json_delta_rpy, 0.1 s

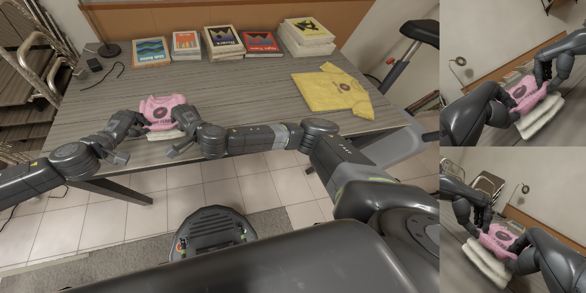R 496 59 813, 43 35 -83, 81 25 53, 4, tips 16 34 125, 23 53 126, 4 54 126, -13 48 122, -27 49 109. L 499 159 815, 42 -37 -83, -80 28 -53, 2, tips 15 -35 125, 19 -53 126, 4 -50 126, -13 -47 121, -28 -49 110. Base. Head -12 52. Camera 146 -14 1248, 46 -13 -88, -20 -98 4

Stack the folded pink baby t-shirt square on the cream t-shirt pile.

{"right": {"rotation": {"roll": -0.4, "pitch": 0.6, "yaw": 0.0}, "grip": 0.00, "thumb": {"thumb_x": -0.5, "thumb_y": -5.8, "thumb_z": 2.3}, "index": {"index_x": 0.1, "index_y": 5.7, "index_z": 3.0}, "middle": {"middle_x": 0.3, "middle_y": 4.1, "middle_z": 1.4}, "ring": {"ring_x": -0.2, "ring_y": 3.9, "ring_z": 0.4}, "little": {"little_x": -1.1, "little_y": 4.0, "little_z": 1.0}}, "left": {"position": {"x": -0.6, "y": 0.0, "z": 0.5}, "rotation": {"roll": 0.6, "pitch": 0.9, "yaw": 0.0}, "grip": 0.00, "thumb": {"thumb_x": -1.0, "thumb_y": 5.6, "thumb_z": 2.1}, "index": {"index_x": 0.3, "index_y": -5.6, "index_z": 2.7}, "middle": {"middle_x": -0.3, "middle_y": -5.2, "middle_z": 1.1}, "ring": {"ring_x": 0.0, "ring_y": -4.1, "ring_z": 1.0}, "little": {"little_x": -1.5, "little_y": -3.2, "little_z": 0.8}}}
